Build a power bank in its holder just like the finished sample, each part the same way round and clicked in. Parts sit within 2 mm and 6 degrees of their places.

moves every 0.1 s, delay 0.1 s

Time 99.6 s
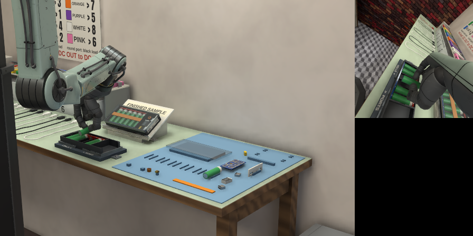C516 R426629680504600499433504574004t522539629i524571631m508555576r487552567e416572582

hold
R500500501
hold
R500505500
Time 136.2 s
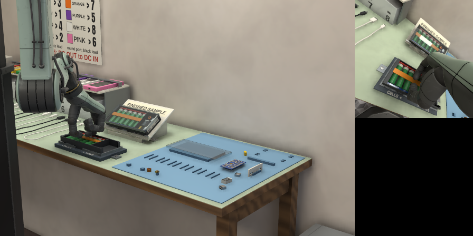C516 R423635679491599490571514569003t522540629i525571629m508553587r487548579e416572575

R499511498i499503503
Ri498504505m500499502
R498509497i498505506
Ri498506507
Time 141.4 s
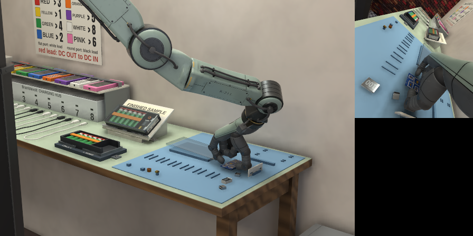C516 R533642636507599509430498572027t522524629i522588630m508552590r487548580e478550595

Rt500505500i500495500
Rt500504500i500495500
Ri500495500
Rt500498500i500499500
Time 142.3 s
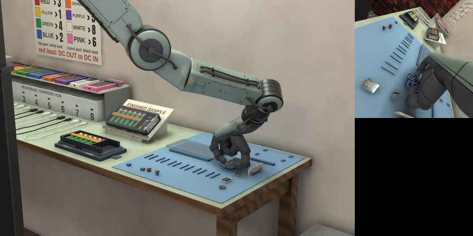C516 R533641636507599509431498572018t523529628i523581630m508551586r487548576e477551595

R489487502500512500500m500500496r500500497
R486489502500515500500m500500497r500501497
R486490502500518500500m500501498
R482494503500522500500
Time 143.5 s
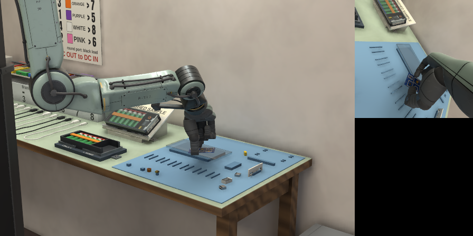C516 R509632639512599498525499597018t523530629i523582631m508553579r487550571e419572583

R482502503500523500500
R482502503500521500500
R483503503500520499500
R485505502501518499500
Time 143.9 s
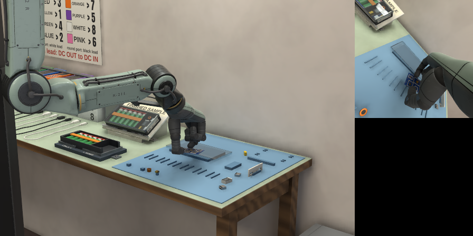C516 R501633641510599493557500582018t523530629i523582631m508553579r487550571e406572577

R490508502501512500500
R495510501500506500500
hold
hold
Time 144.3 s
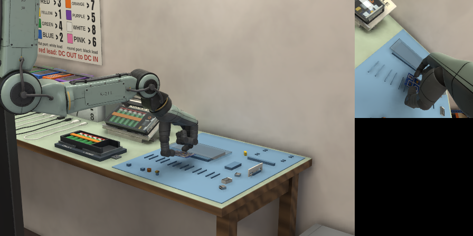C516 R497636641509599492572499570018t523530629i523582631m508553579r487550571e403571573

R500500500
hold
R500503500
R500510500
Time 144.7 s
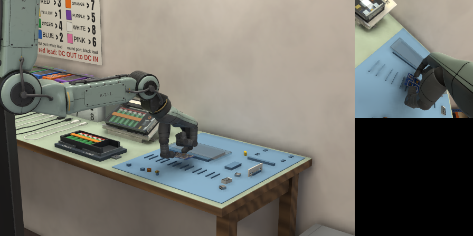C516 R497637641509599492572499570018t523530629i523582631m508553579r487550571e402571573

R500515500
R500513500
R500507500
R500504500
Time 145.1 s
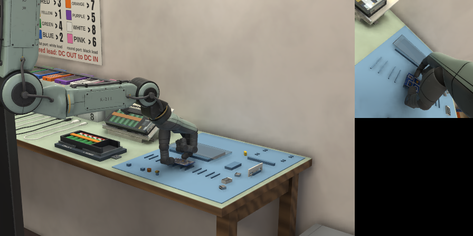C516 R497642641509599492572499570018t523530629i523582631m508553579r487550571e403571573

R500502500
hold
R500501500
hold
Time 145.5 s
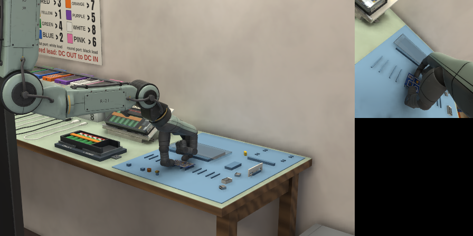C516 R497643641509599492572499570018t523530629i523582631m508553579r487550571e403571573

hold
Rt499501500i500496499
Rt500501500i500499500
Rt500499500i500501500
hold
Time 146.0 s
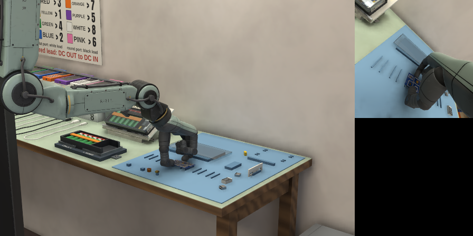C516 R497643641509599492572499570018t523530629i523582631m508553579r487550571e403571573

Rt500498500i500501500
Rt500498500i500502500
Rt500497500
Ri500502500
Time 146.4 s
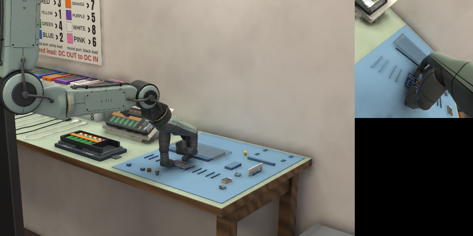C516 R497643641509599492572499570021t523528628i523583631m508553579r487550571e403571573

R500499500t500498500
R500497500
R500495500t500501500m500500503r500499503
R500492500m500499507r500499506
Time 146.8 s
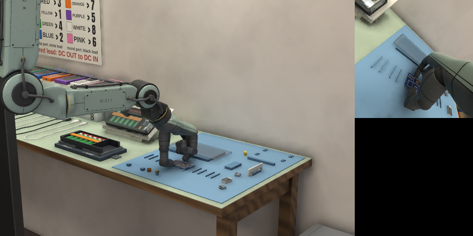C516 R497642641509599492572499570024t523526628i523585631m508553579r487550571e403571573

R500491500m500500507r500499506
Rm500500506r500499505
Rm500500504
R500500500r500500502
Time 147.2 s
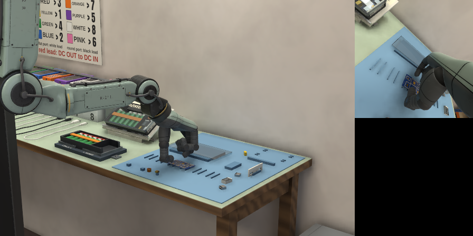C516 R497639641509599492572499570023t523527628i523585631m508552587r487549577e403571573

hold
R500497500500499500500t500502500i500497499
R499490499500497500500t500506500i500493499
R498486497500494501500t500509500i501491500
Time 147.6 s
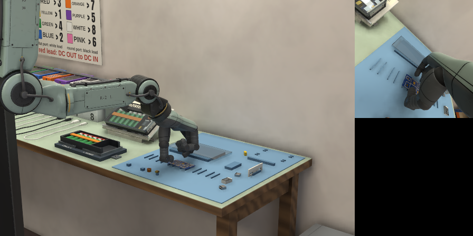C516 R497639641510599492571499570022t523527628i523585631m508552589r487549579e403571573

R496488494501487501500t500510500i501490500
R495491493501482501500t500508500i501495500
R495493492501480502500t500498500i500499499
R495496491501478502500t500496499i500497499m500500499r500500499
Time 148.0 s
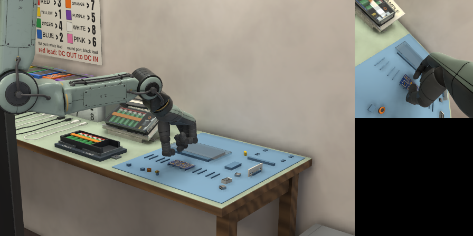C516 R495634639510599495558499582005t523538629i524574630m508552589r487549579e401571573

R494498491501476502500t500496500i500498500m500500501r500500501
R494499491501475503500t500502501r500500501
R493499489501472503500t500504501i500500501
R492500487500467504500t500504500
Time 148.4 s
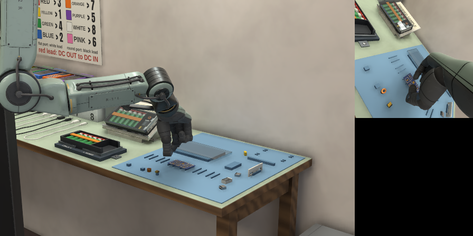C516 R492632636509600500525498597008t523535629i524572630m508552590r487549580e403571577

R491500485499463504500t500500499i500499500m500501500
R491500485499460504500t500502498i501497498m500500498r500500498
R490499485499460505500t500501500i500500499m500501500r500499500
R492497487498465505500t500501500i500499500
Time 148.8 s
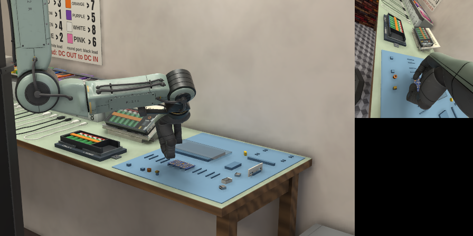C516 R488632630504600504471498596004t523538628i524571630m508552589r487549580e415572582

R494497490498473504500t500502500i500498500m500500498r500500498
R496502494498484503500t500501501i500502501m500499500r500500499
R498506497498493501500i500502501m500500501r500500501
R499504499
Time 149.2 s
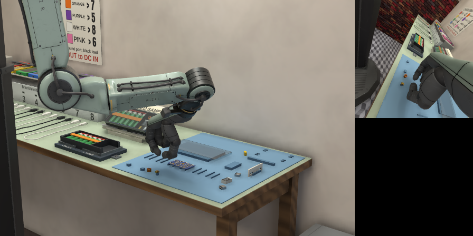C516 R485632625499600503435497576002t523540628i525570630m508552588r487548578e426572584

R499501500499499501500
R500500500
hold
R499502499500499500500
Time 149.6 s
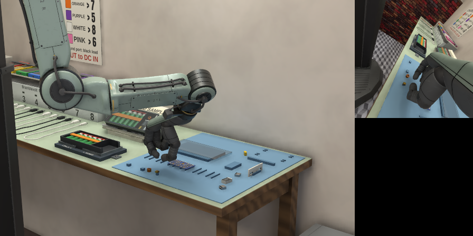C516 R484633625498600502433497575003t523540629i524572631m508553590r487548580e427571584

R494509495500496500500
R491516493500493500500
R493517494
R496513497
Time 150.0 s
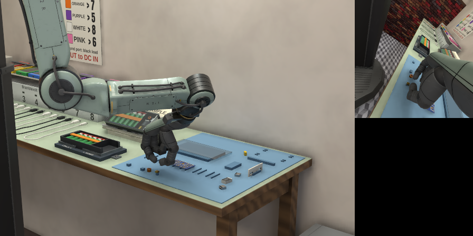C516 R482637623498600502429497571003t523540629i524572631m508553590r487548580e426572584

R498509499
R500507500
hold
hold
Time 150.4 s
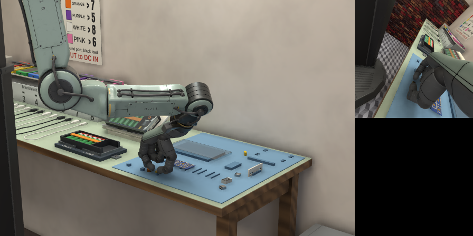C516 R481641622498600502429497570003t523540629i524572631m508553590r487548580e426572584

Rt500501500i500499500
Rt499505500i500496500
Ri500495500
Rt500505500i501495500
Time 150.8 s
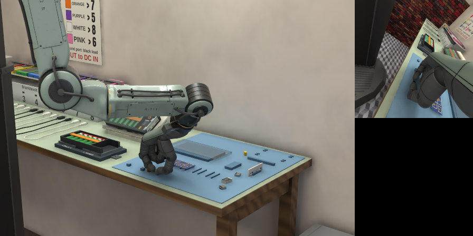C516 R481642622498600502429497570000t522543629i524570631m508553590r487548580e426572584

Rt500504500i500495500
Rt500500499i500499499
Rt501503497i501495497m500500498r500501498
Rt502507495i502492495m500499496r500500496
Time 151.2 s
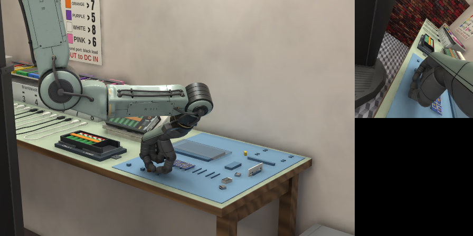C516 R481641622498600502429497570000t522545629i524568631m508553590r487548580e426572584

Rt502509495i502491495
R500494500t501509495m500500496r500500496
R500486500500501500500t501510495i501490495m500500496r500500497
R503481503500510500500m500500496r500500497
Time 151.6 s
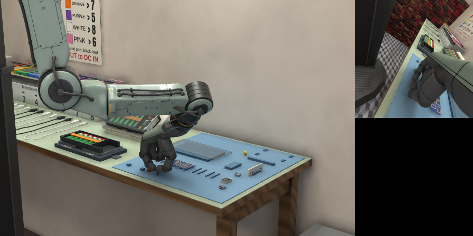C516 R482640622498600502429497570000t522545629i525567631m508552585r487548575e426572584

R507481507500522500500m500500496r500501497
R511486510500534500500
R514493513500543500500m500500496r500501497
R514497514500545500500
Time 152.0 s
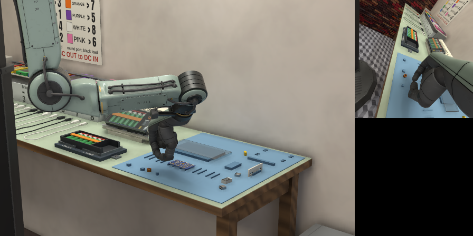C516 R485633626498600502461498592000t522545629i524567631m508552580r487549572e420572583

R513499514501543499500m500501497r500501497
R512500513501540498500
R511501511500535498500
R510501510500531499500i502490494m500501499r500501499
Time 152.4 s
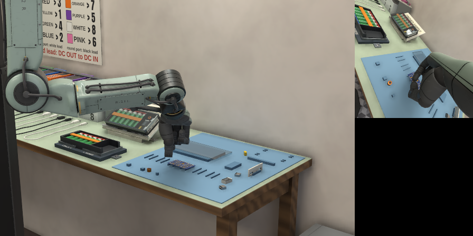C516 R491632632499600502523498597000t522545629i524567631m508553576r487550568e407572580

R510502509501529499500
R509503509501527498500
R508504508500525498500
R505508506500518499500
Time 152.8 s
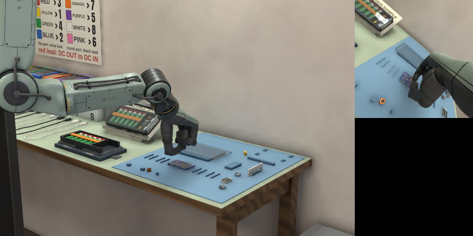C516 R495633636501600502562498579000t522545629i524567631m508554576r487551568e401571576

R502512503500509499500
R501510501500504499500
hold
hold
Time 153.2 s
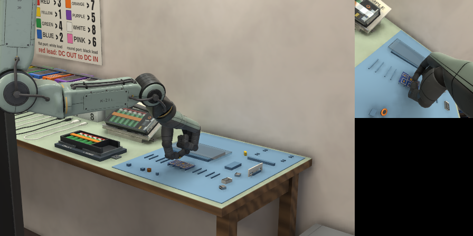C516 R497637637501600502572498569000t522545629i524567631m508554576r487551567e400571574

hold
R500506500500503500500
R500512500500505500500
R500511500500504500500
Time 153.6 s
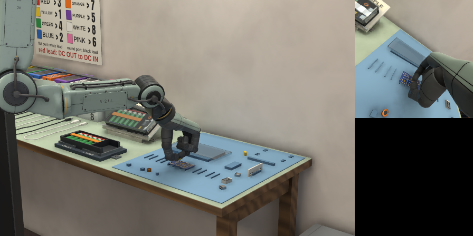C516 R497639637501600502574498567000t522545629i524567631m508554576r487551567e400571574

R500507500
R500504500
R500503500
hold
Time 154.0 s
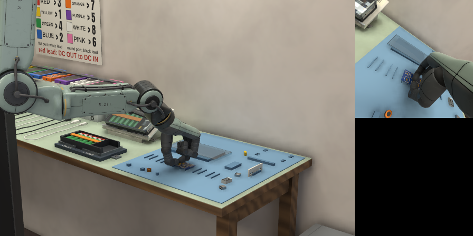C516 R497642637502600502576497565000t522545629i524567631m508554576r487551567e400571574

hold
Rt502507497i502492496
Rt501502499i501497499
Rt500499500i500501500
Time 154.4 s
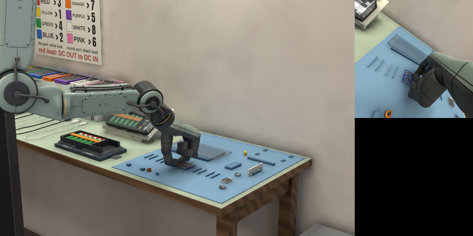C516 R497642637502600502576497565000t522545629i525567631m508554576r487551567e400571574

R500500500
Rt499499500i499502500
Rt500498500i499503500m500499502r500499502
R500499500t500495500i499505500m500499507r500498506
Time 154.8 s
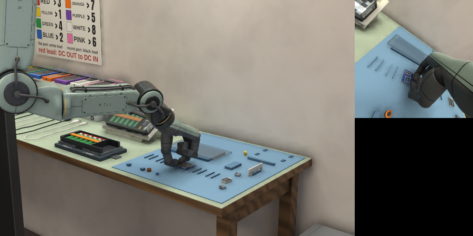C516 R497642637502600502576497565000t522544629i524569631m508554576r487551568e400571574

Rt501496500i500504499r500499506
Rm500500507r500499507
Rm500500507r500499506
Rr500499505
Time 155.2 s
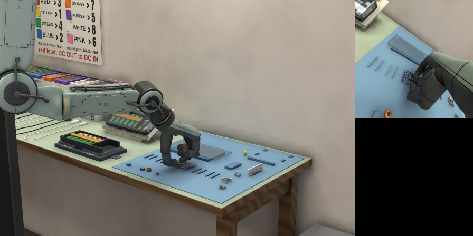C516 R497641637502600502576497565004t522539629i524573630m508553584r487549576e400571574

R500498500m500500504
R499495499499500501500
R498494496494500505500t500501500
R497495493491500508500
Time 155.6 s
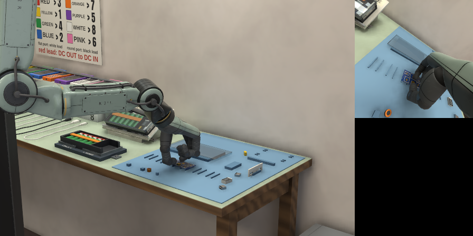C516 R496640636500600500576500565004t522539629i524573630m508553589r487548579e400571574

R495496491493500506500
R494497491
R496498494
hold
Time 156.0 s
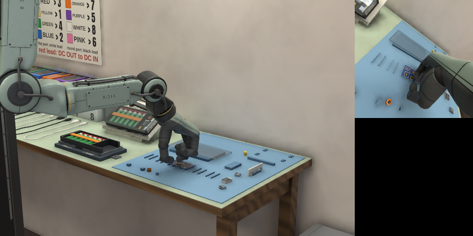C516 R494639633493599492575510565004t523540629i524573630m508553589r487548579e402571575

hold
hold
hold
hold
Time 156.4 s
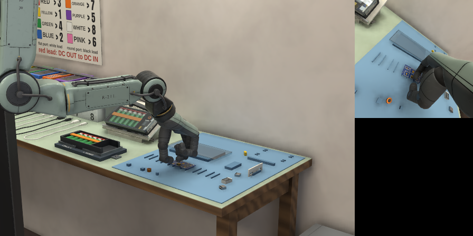C516 R494639632493599492575510565004t523540629i524573630m508553589r487548579e402571575

R500503499500497500500
R502506499500495500500
R501509499
R499511499
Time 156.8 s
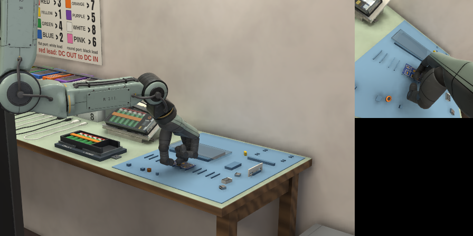C516 R494640632494599492572510568004t523540629i524573630m508553589r487548579e402571575

R497515497
R495519496i499502503
R494518495498499502500
R493515495i498504507
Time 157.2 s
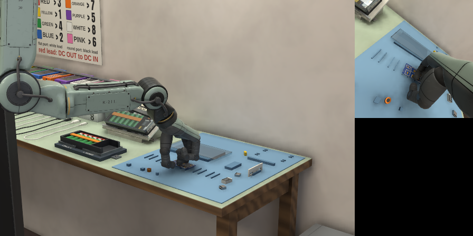C516 R495642633496600494573507568002t523540629i525570625m508553589r487548579e402571575

R494509496i498505508
R494503496i498506509
R496499497498500502500i498506508
R498497498i498505506
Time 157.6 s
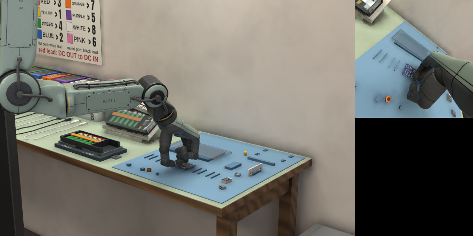C516 R494641632494600493572509569003t523540629i524573631m508553590r487548579e402571575

R499495499
R500494500
R501495501i500499499
Ri501497496
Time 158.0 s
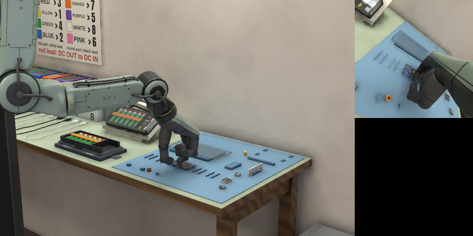C516 R494639632493599492572510569005t523540629i523577635m508553590r487548579e402571575

Ri501497496
hold
R501499499t500498500i500501499
R502493499
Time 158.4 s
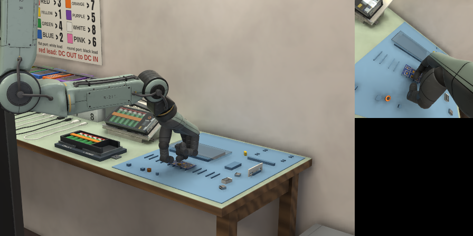C516 R494638632493599492572510569004t523540629i524573631m508553590r487548579e402571575

R506486498500499500500
R520486494500498499500
R535490490501496499500
R549495486501494500500
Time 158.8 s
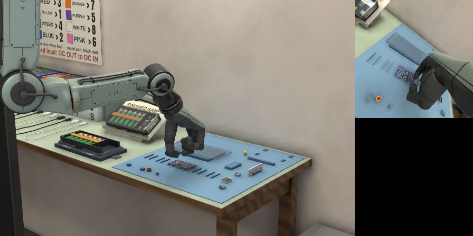C516 R500633630494600492570509570006t522538629i524575631m508553590r487548579e404571577

R558498483501493499500
R560500482501493499500
R558500482501493499500
R549499484501494499500
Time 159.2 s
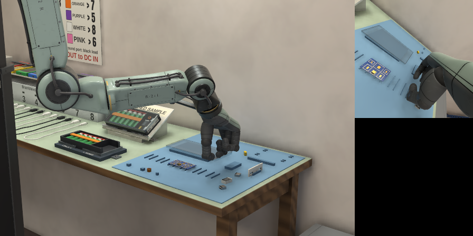C516 R525633623496600494562507578006t522538629i524575631m508553590r487548579e425572583

R538499488501495499500
R524503493
R512506497500499499500
R503505499
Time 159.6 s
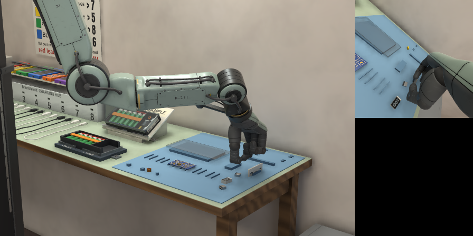C516 R540633618496600495557506582006t522538629i524575631m508553590r487548579e443568584

R500501500500500499500
R499500500
hold
R499502500
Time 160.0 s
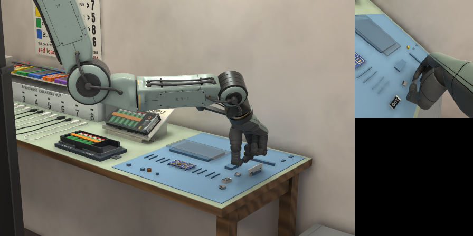C516 R540634618497600495557506582006t522538629i524575631m508553590r487548579e444568584

R496508503
R492515505
R492517505
R495514503
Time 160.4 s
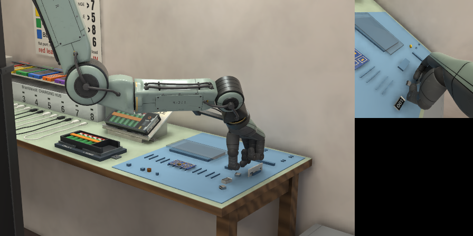C516 R538639619497600495557506582006t522538629i524575631m508553590r487548579e442569585

R498510501
R500508500
hold
hold
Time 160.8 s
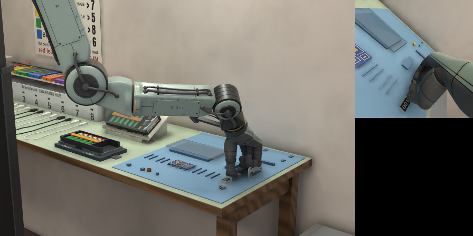C516 R537643620497600495557506582006t522538629i524575631m508553590r487548579e442569585

hold
Rt500504500i501496500
Rt500505500i501495500
Rt500505500i501495500
Ri500495500
